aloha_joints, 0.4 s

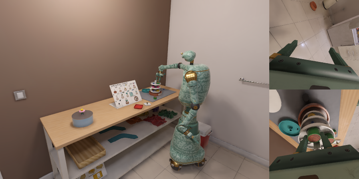R joints 100 70 -101 99 123 -79 -8, 482 -357 1068, 18 28 -94, -84 55 0, 43. L joints -15 2 4 47 12 -94 61, -77 325 589, -75 26 -60, -18 80 57, 110. Torso joints 406. Base. Camera 128 1799 1621, 31 -90 -30, -95 -32 0
[-0.259, 0.028, 0.065, 0.815, 0.210, -1.640, 1.067, 1.00, 1.744, 1.230, -1.767, 1.732, 2.152, -1.378, -0.148, 0.39, 0.406, 0.000, 0.000, 0.000]

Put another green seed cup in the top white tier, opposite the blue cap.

[-0.259, 0.028, 0.065, 0.815, 0.210, -1.640, 1.067, 1.00, 1.728, 1.230, -1.768, 1.730, 2.137, -1.357, -0.160, 0.36, 0.406, 0.000, 0.000, 0.000]
